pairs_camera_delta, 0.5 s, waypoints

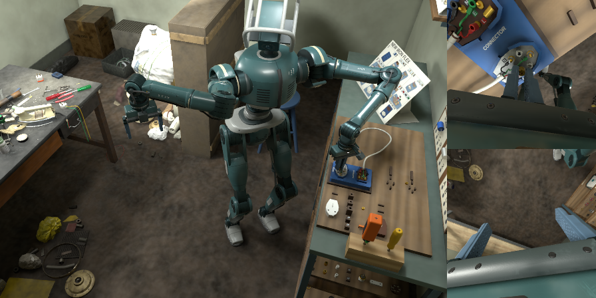R -296 -68 1386, 0 72 69, 94 -25 25, 110. L 514 77 1617, 1 73 68, -96 21 -21, 11. Base. Camera 1253, 0 -72 -69

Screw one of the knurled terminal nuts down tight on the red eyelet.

R: position x=+0 y=+0 z=+0 | L: position x=+0 y=+1 z=+0 rotation rx=+0.1 ry=+16.5 rz=+15.8 grip=-3 | base forward=+0 left=+0 turn_left=+0.0
